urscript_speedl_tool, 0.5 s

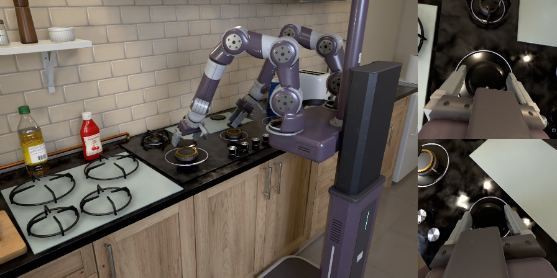R 110 534 1522, -61 79 -6, -10 0 100, 75. L -111 530 1293, -33 82 47, 82 0 57, 93. Base. Camera 1523, -1 38 93, 100 2 0

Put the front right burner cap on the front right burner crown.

speedl(in_tool([-0.026, 0.000, 0.041, 0.00, 0.27, -0.01]), a=5) # right
rq_move(78) # right
speedl(in_tool([-0.027, 0.001, 0.046, 0.00, 0.18, 0.00]), a=5) # left
rq_move(109) # left
set_base([0.000, 0.000, 0.000])
